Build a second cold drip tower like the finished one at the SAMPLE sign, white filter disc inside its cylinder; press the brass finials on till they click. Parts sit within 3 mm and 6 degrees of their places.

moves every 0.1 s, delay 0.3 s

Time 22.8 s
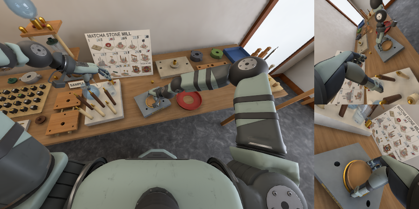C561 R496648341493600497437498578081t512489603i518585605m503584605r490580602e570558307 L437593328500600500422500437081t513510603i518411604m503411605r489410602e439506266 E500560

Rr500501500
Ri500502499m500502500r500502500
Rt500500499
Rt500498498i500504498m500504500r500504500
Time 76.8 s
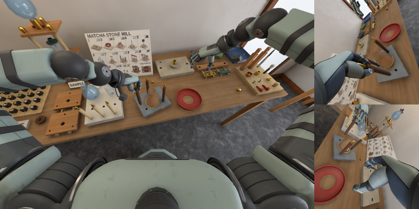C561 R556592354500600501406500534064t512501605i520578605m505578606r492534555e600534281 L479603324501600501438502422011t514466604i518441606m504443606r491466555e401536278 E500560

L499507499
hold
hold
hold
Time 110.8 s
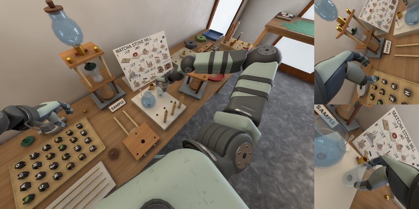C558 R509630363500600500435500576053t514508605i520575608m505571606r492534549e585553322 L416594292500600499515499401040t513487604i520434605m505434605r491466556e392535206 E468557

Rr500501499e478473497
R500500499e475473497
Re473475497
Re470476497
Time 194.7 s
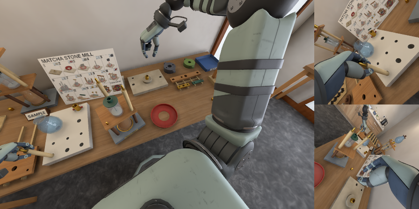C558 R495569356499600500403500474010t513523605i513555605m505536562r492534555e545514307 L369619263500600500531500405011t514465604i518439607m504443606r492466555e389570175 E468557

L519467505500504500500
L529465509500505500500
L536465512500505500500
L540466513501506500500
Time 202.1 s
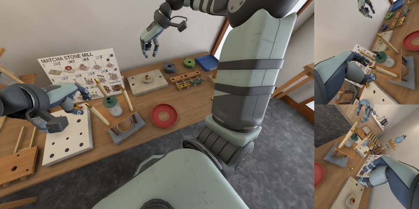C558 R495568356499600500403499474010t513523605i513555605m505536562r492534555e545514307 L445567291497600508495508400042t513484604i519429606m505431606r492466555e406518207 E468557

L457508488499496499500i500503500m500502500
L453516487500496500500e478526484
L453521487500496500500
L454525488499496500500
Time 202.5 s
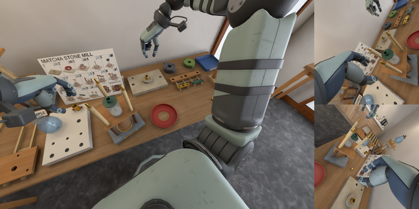C558 R495569356499600500403499474010t513523605i513555605m505536562r492534555e544514307 L434564288498600506500506400041t512487604i520433605m505433605r492466555e401523200 E468557

L456526488499496500500
L457527489499496500500
L458529489499496500500
L458530489499496500500
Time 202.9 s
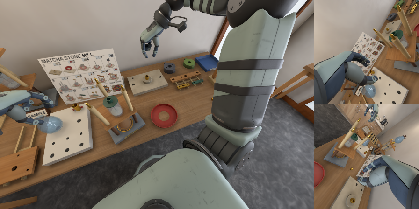C558 R495569356499600500403499474010t513523605i513555605m505536562r492534555e545514307 L417572284498600506505506400040t512487604i520434605m505434605r492466555e395533194 E468557

L458531489499495500500
L459531490499495500500
L460531490499496500500
L460531490500496500500
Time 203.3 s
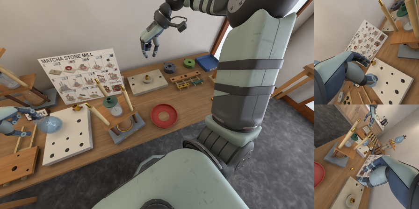C558 R495569356499600500403499474010t513523605i513555605m505536562r492534555e545514307 L398584280498600504511504401040t512487604i520434605m505434605r492466555e390545188 E468557

L460531490500496500500
L460532490499495500500
L460532490499495500500
L460531490499495500500
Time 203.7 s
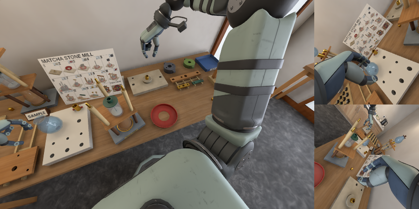C558 R495569356499600500403499474010t513523605i513555605m505536562r492534555e545514307 L380598275499600503517503402040t512487604i520434605m505434605r492466555e387555183 E468557

L460531490499496500500
L460531490500496501500
L460531490500495501500
L460531490499496500500
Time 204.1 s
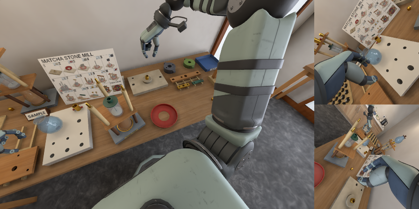C558 R495569356499600500403499474010t513523605i513555605m505536562r492534555e545514307 L362612271500600501524501403040t512487604i520434605m505434605r492466555e387561182 E468557

L461531490499496500500
L462531491e494506520
L465529491500497501500
L472526492
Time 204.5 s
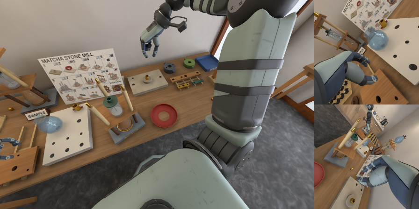C558 R495569356499600500403499474010t513523605i513555605m505536562r492534555e545514307 L344626267500600500530500405040t512487604i520434605m505434605r492466555e385563186 E468557

L478521494500498501500
L485515496
L491510497
L497504498
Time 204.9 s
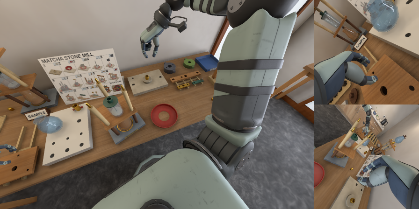C558 R495569356499600500403500474010t513523605i513555605m505536562r492534555e545514307 L328641263500600499534500406040t512487604i520434605m505434605r492466555e383566196 E468557

hold
hold
hold
hold
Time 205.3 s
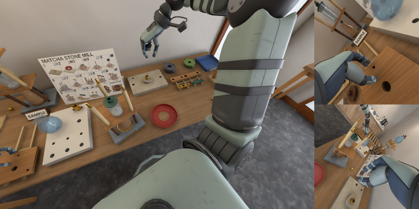C558 R495569356500600500403500474010t513523605i513555605m505536562r492534555e545514307 L324645262500600500534500406040t512487604i520434605m505434605r492466555e382568199 E468557

hold
L502498500
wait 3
Lt500502500i500498500m500499500
Lt500512501i500486499m500492500r500500505
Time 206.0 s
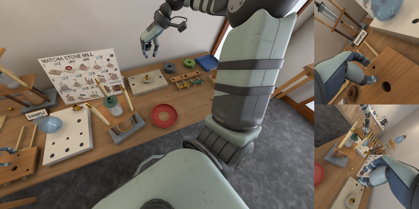C558 R495569356499600500403499474010t513523605i513555605m505536562r492534555e545514307 L324645262499600500534500406040t512487604i520434605m505434605r492466555e382568198 E468557

Lt499528497i499470493m499477497r499494523
Lt500538488i498463487m499467492r497460541
Lt499533485i498469486m498464487r496436532
Li499482489r498434511
Lt501509492m499487492r501459494
Lr502483493
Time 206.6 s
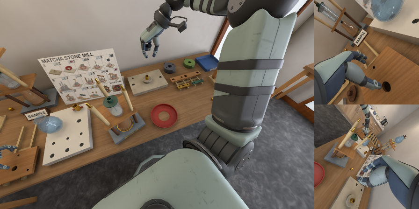C558 R495569356499600500403500474010t513523605i513555605m505536562r492534555e545514307 L324644262499600500534500406081t512518600i519402598m505408601r489450590e382568198 E468557

Lt501501498m500498498r501490494
L502502500500499500500t500497502i500504503m500505504r500501503
L502508500t500493505i500507506m500509507r500507506
L502513500t500490508i500510508m500512509r500511509
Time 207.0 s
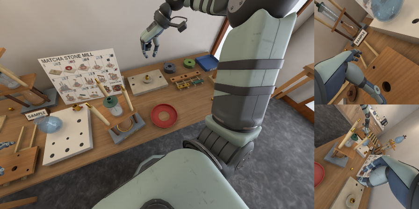C558 R495569356499600500403500474010t513523605i513555605m505536562r492534555e545514307 L324644262499600500534500406081t513531589i518390590m504390591r489395591e382568198 E468557

L502515499500500499500t500490508i500511508m500512508r500511507
L502513499i500512508m500512507r500511507
L502510500t500495503i500512507m500512505r500506503
L501506500500500501500t500495503i500510506m500505503r500505503
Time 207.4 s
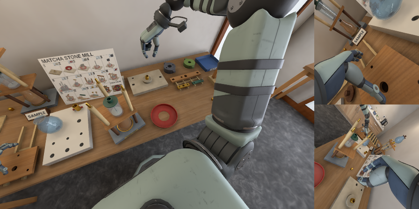C558 R495569356499600500403499474010t513523605i513555605m505536562r492534555e545514307 L324648263500600500535500406081t513526594i518396595m504398598r490399596e382569199 E468557

Lt500491505i500505503m500504502r500505501
Lt501488506i500504501m500502500
Lt501486506m500502500
Lt501484506i500503501m500502500
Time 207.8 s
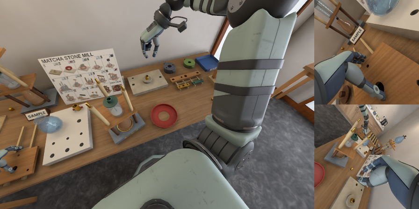C558 R495569356499600500403499474010t513523605i513555605m505536562r492534555e544514307 L324652263500600499535499406081t512523598i518410604m504411605r490409602e381571202 E468557

L501505498t501479508i499505502m500503501r500506500
Lt501474508i499509503m500505501
Lt501472508i499509502m500505500
hold
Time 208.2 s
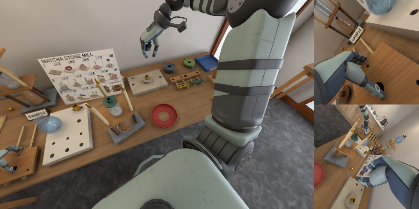C558 R495569356499600500403499474010t513523605i513555605m505536562r492534555e544514307 L324652263501600498535498406081t512521599i518414605m504413605r490413602e381571202 E468557

Lt501476506i500505501
Lt501476505i500505500m500503500r500502500
Lt501482503r500503500
Lt500486502i500508500m500503500
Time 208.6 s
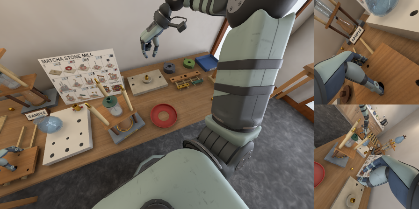C557 R495569356499600500403499474010t513523605i513555605m505536562r492534555e544514307 L324651263501600498535498406081t511513602i517421607m504418606r490418602e381571202 E468557

Lt500486501i500510500m500504500r500503500
hold
hold
L501493499r500503500
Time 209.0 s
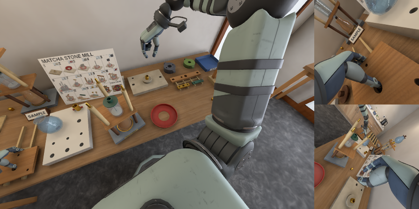C558 R495569356499600500403499474010t513523605i513555605m505536562r492534555e545514307 L325653263500600499535499406069t513501606i517421606m504420606r490420602e382572202 E468557

L502484499
L505474502501499500500
L510467504
L519461508500498500500
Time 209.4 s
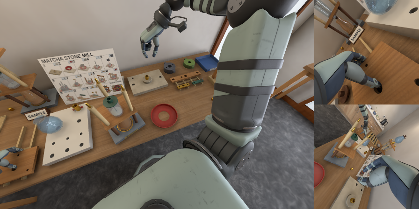C558 R495569356499600500403499474010t513523605i513555605m505536562r492534555e545514307 L325652262500600499535499406067t513501606i518422606m504421605r490421602e382571201 E468557

L527457512499498500500
L531457514499498500500t499487501
L533457515500498500500e504490489
L534459515500497500500e503491494
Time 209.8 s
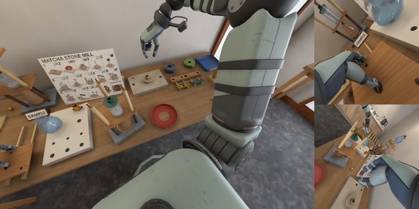C558 R495569356500600500403500474010t513523605i513555605m505536562r492534555e545514307 L330638265500600500538500407067t513501606i518421606m504421605r490421602e384563193 E468557

L534459515500497499500e502489500
L535460516500498499500e502484505
L536461517499498500500e503481507
L536461517499498500500
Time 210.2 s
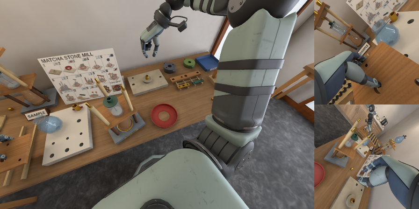C558 R495568356500600500403500474010t513523605i513555605m505536562r492534555e545513307 L343620271500600499541500409067t512501605i518422606m504421605r490421602e385559189 E468557

L537462517500498500500
L537462518500498500500
L537463518500497499500t498488501i499510501
L538464518
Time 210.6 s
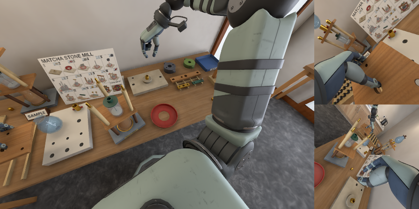C558 R495568356500600500403500474010t513523605i513555605m505536562r492534555e545514307 L358603279500600499544499410067t512501605i518422606m504421605r490421602e387551192 E468557

L539466518499498500500
L540466518499498500500
L541467518500497500500
L541468518
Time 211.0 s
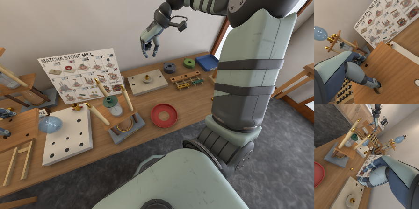C558 R495568356499600500403500474010t513523605i513555605m505536562r492534555e545514307 L374588287500600499547499412067t511501605i517422606m504421605r490421602e390539199 E468557

L541469519500498500500
L542471519500497499500
L543473519t501487502
L544474519500498500500e533472524
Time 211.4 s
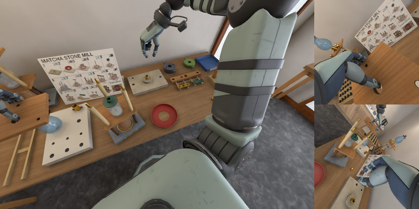C558 R495568356499600500403499474010t513523605i513555605m505536562r492534555e545514306 L391575295500600499550499413067t511501605i517422606m504421606r490421602e398526209 E468557

L545476519500497500500e539471523
L546477520500497500500
L546480520500498500500
L547484520500498500500
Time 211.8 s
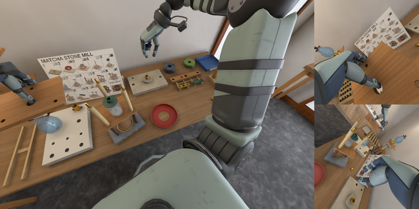C558 R495568356499600500403499474010t513523605i513555605m505536562r492534555e545513306 L409564303500600499554499416068t511502605i517422606m504421606r490421602e412515219 E468557

L547488519500497500500e543488524
L546494518500497499500e541492522
L543501516500498499500
L532510512500498500500t500488501m500502500
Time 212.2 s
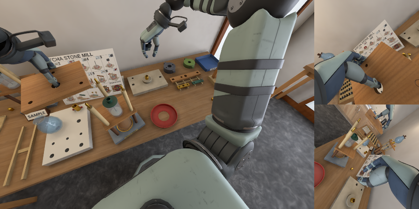C558 R495569356499600500403499474010t513523605i513555605m505536562r492534555e545514306 L429557313500600498557498418068t512502606i517422606m504421606r490421602e429508229 E468557

L520516508500498500500
L509516503
L502513499t499487501i500511501m500504500r501503500
L499507497
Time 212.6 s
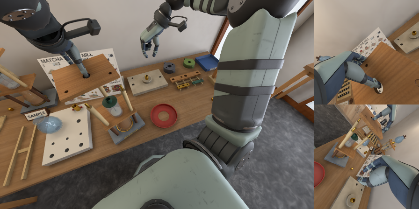C558 R495568356499600500403499474010t513523605i513555605m505536562r492534555e544514306 L444558319500600498559498420068t512502606i517422606m504421606r490421602e438507236 E468557

hold
hold
hold
L500499499
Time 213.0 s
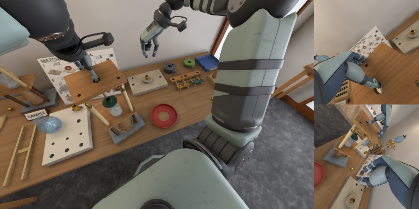C558 R495568356499600500403499474010t513523605i513555605m505536562r492534555e545513306 L447564320501600498560498420067t511502605i517423606m504421606r490421602e438509238 E468557

hold
hold
Lt501486501i500510500r500503501
hold
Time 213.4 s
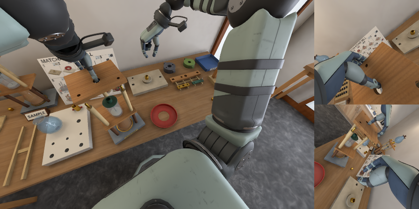C558 R495568356499600500403499474010t513523605i513555605m505536562r492534555e544514306 L447564320501600498560498420067t511502605i517423606m504422606r490421602e438509238 E468557

hold
hold
L499502497500499500500r500501500
L499504495
